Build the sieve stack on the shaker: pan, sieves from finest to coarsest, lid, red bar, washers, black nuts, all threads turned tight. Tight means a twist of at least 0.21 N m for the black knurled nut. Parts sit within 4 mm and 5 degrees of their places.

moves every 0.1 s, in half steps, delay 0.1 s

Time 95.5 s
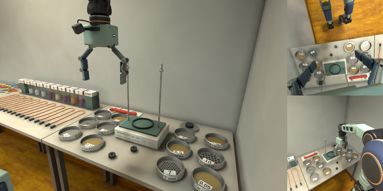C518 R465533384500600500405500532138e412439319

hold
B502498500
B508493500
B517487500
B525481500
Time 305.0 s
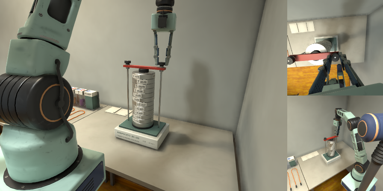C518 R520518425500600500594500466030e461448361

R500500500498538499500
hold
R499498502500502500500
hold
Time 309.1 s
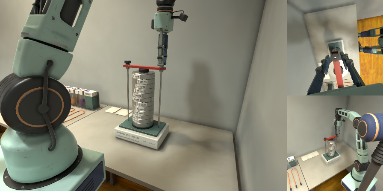C518 R520517425500600500466500406043e473447352

hold
hold
hold
hold
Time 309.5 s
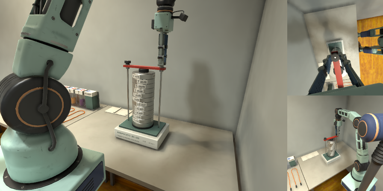C518 R520517425500600500466500406031e473447352

R502500501501508498500
R502500501501544498500
R502500501500582500500
R500500503500600500500
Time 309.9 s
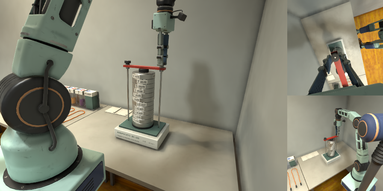C518 R520518425500600500446500416031e473447353

R500500503500604500500
R500500503500604500500
R500500503498604499500
R500500503498606499500
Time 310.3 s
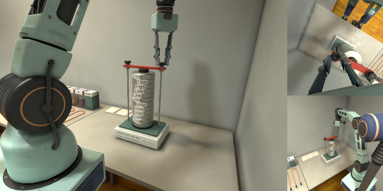C518 R520518425500600500402500478031e471447354

R502500504500604500500
R502500504501604498500
R503500503500604497500
R503500503501604498500
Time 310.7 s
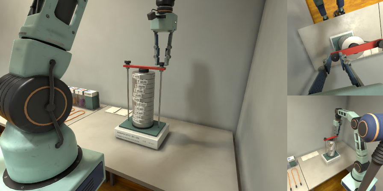C518 R520518425499600500416500554031e469447355

R503500503500604497500
R503500503498604499500
R503500503500604497500
R503500503500602497500
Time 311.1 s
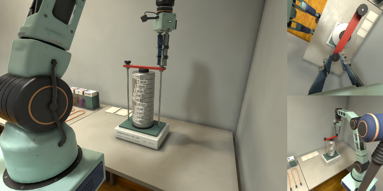C518 R520518425499600500478500598031e467447357

R503500503498604499500
R504500501498604499500e499500504
R504500501498604499500
R503500500500604500500
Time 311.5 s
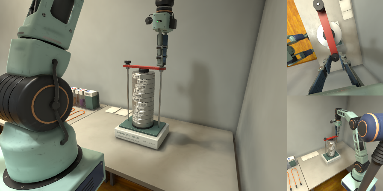C518 R520518425500600500553500585031e465447358

R503500500500604500500
R503500500500604500500
R503500500498602499500
R503500500498604499500
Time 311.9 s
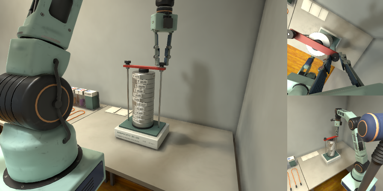C518 R520518425500600500598500522031e464447359

R500500500500600500500
R500498500501586498500
R500498500500566500500
R500498500500538500500
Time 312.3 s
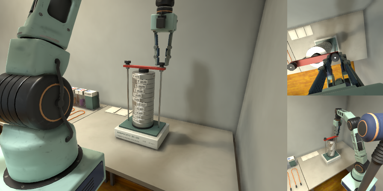C518 R520518425500600500589500454031e461447361

R500498500500512500500
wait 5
R499496502
hold
hold
R499496502500500500512
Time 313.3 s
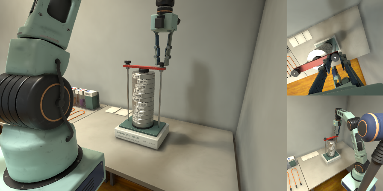C518 R520518425500600500584500445031e461448361

hold
hold
R501502498498500499500
R501502498498476499500
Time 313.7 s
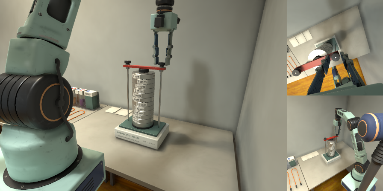C518 R520517426500600500584501445043e461448361

R500502500500436500500
R500500500500406500500
R501500498500396500500
R500500500500398500500
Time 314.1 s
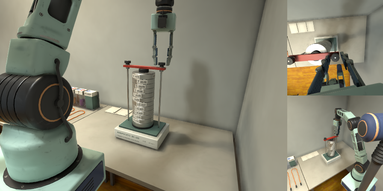C518 R520518426500600500599500484043e462447360

R500500500500396500500
R500500500499398502500
R500500500499398502500
R500500500500398500500
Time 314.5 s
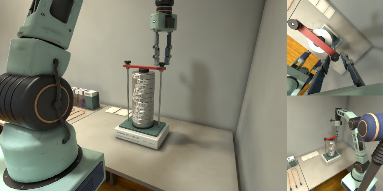C518 R520517426500600500581500559043e464447359

R500500500502396501500
R501500498500396500500
R501502498500396500500
R500500500499398502500
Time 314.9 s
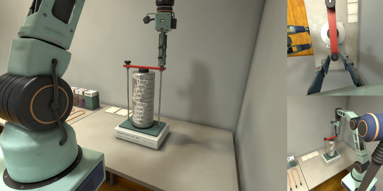C518 R521517425500600500515500599043e466447357

R500500500500396500500
R500500500500396500500
R500500500500398500500
R500500500500396500500
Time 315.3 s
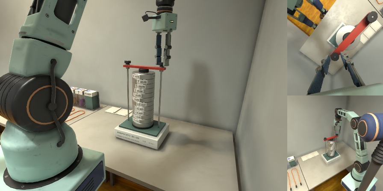C518 R520517425500600500440500580043e468447356

R500500500500396500500
R500500500500398500500
R500500500500396500500
R500500500500396500500
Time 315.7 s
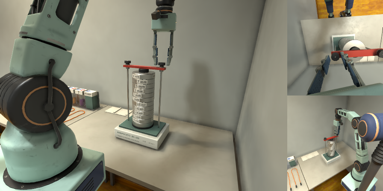C518 R520517425500600500401500515043e470447354

R500500500500398500500
R500500500500396500500
R500500500500396500500
R500500500500408500500
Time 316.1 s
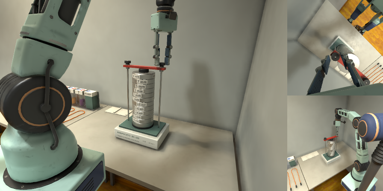C518 R520517426500600500420500440043e472447353

R500500500500428500500
R500500500500454500500
R501500498500480500500
hold
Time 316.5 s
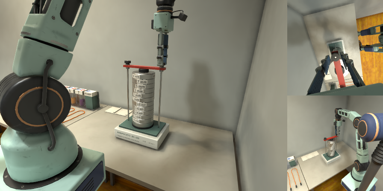C518 R520517426500600500464500407043e473447352

hold
R500500500500500500477
hold
hold
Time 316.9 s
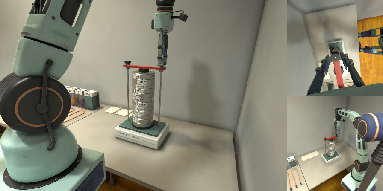C518 R520517425500600500466500406040e473447352

hold
R500500503
hold
R500500503500524500500
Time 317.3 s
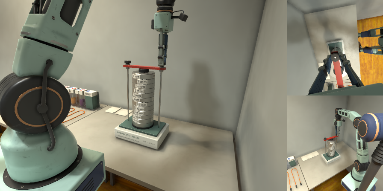C518 R520517425500600500466500406029e473447352

R500500503500566500500
R500500503500594500500
R500500503500602500500
R500500503500604500500
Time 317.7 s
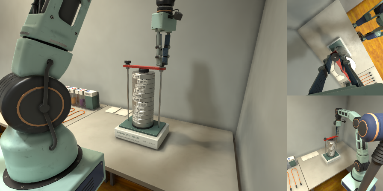C518 R520518425500600500424500435029e472447353

R502500504500604500500
R502500504500604500500
R502500504500604500500
R502500504500604500500
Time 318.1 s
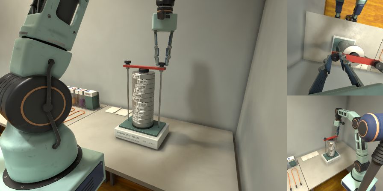C518 R520518425500600500400500507029e470447354

R502500504500604497500
R502500504500604497500
R503500505498604499500
R505500504498604499500
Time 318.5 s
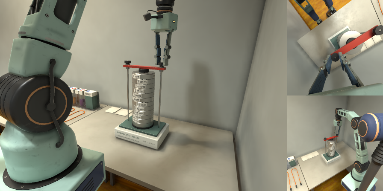C518 R520518425499600500434500575029e468447355

R505500504500606497500
R503500503500604497500
R503500503498606499500
R503500503498606499500
